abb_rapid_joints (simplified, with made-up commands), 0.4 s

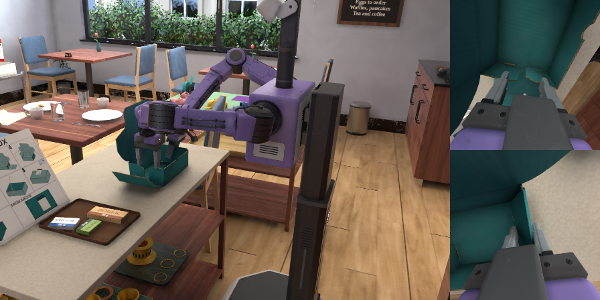R joints 117 12 40 96 -74 -48 90, 555 -74 51, 34 1 -94, 2 -100 0, 33. L joints 98 33 71 89 -57 -89 -7, 541 134 89, 1 0 -100, -100 -5 -1, 66. Torso joints 715. Base. Camera -261 1392 722, 33 -87 -36, -93 -37 3
T_ROB_R: MoveAbsJ [116.5,12.2,40.2,96.1,-74.1,-47.5,90.4], v10, fine, tool0;
T_ROB_R: g_MoveTo 33.2;
T_ROB_L: MoveAbsJ [98.2,33.1,70.5,89.2,-56.8,-89.0,-6.8], v10, fine, tool0;
T_ROB_L: g_MoveTo 66.2;
Set_torso [715.1];
Set_base [0.0,0.0,0.0];

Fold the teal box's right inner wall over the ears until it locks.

T_ROB_R: MoveAbsJ [119.2,6.7,33.2,102.0,-96.9,-43.3,113.0], v80, fine, tool0;
T_ROB_R: g_MoveTo 15.2;
T_ROB_L: MoveAbsJ [97.6,32.8,70.4,88.5,-56.9,-88.7,-7.4], v10, fine, tool0;
T_ROB_L: g_MoveTo 66.4;
Set_torso [713.7];
Set_base [0.1,0.0,0.0];
